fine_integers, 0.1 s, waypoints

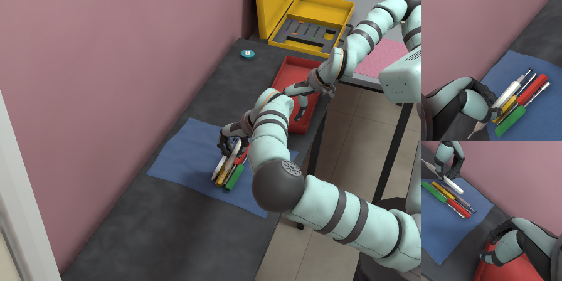R 489 -169 78, 1 14 -99, 100 -4 0, 23, tips 13 22 104, 18 57 106, 3 58 106. L 574 29 79, -4 1 -100, -100 2 4, 10, tips 13 -27 105, 18 -49 105, 3 -49 106. Base. Camera 256 923 978, 29 -68 -67, -92 -40 1
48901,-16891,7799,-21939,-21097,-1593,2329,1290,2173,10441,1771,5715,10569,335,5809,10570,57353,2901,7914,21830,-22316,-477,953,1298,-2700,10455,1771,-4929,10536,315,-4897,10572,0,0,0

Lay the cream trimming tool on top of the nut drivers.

48926,-16871,7832,-21932,-21101,-1563,2412,1301,2089,10456,1772,5746,10577,332,5805,10578,58222,184,7535,21699,-22410,-343,0,1392,-4442,9814,1702,-3841,10137,403,-4284,10301,-5,20,-2
